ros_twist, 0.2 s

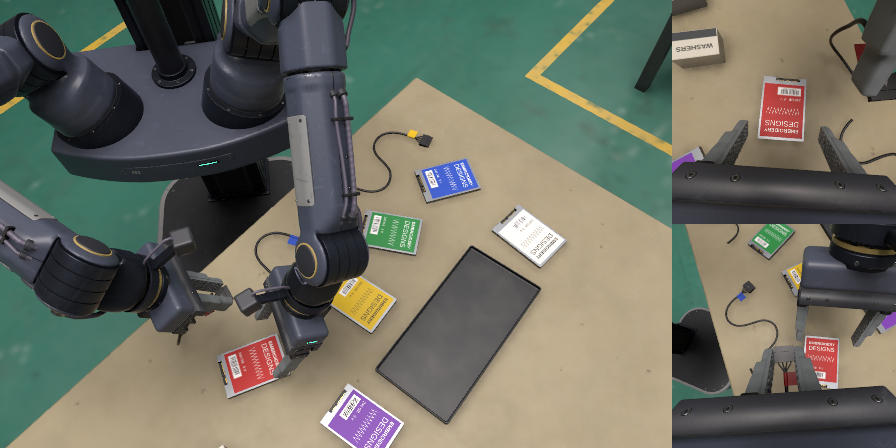R 508 113 136, -21 46 -86, 91 42 0, 23. L 561 175 63, 12 -48 -87, -97 -25 0, 83. Camera 859 309 878, -51 -2 -86, 10 99 -8

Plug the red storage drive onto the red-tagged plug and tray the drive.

right_twist: {linear: {x: 0.000, y: 0.000, z: 0.000}, angular: {x: 0.00, y: 0.00, z: 0.00}}
right_gripper: {position: 0.001}
left_twist: {linear: {x: 0.007, y: -0.002, z: -0.094}, angular: {x: 0.00, y: 0.00, z: 0.00}}
left_gripper: {position: 0.083}
